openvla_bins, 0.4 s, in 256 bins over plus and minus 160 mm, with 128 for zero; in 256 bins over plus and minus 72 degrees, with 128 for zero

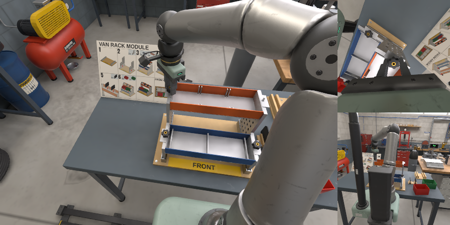R 6 -90 618, 0 62 78, -50 -68 54, 30. Base. Camera 682, 0 -63 -78

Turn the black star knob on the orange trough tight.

128 128 128 128 164 173 0 128 128 128
